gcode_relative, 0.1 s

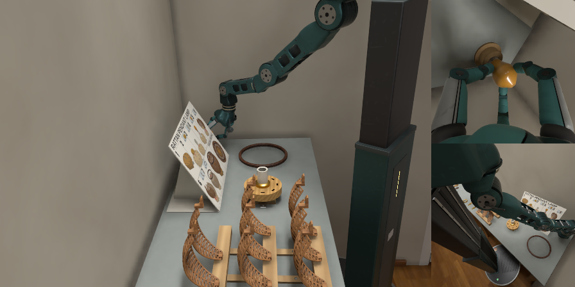R 658 30 68, 58 33 -75, 65 37 67, 41, tips 0 -27 152, 26 15 152, -25 15 152. Base. Camera -547 1245 855, 62 -65 -44, -74 -67 -7

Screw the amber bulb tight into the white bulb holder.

G91 G1 X-0.1 Y-0.1 Z8.0 A0.0 B0.0 C0.0 S26.0
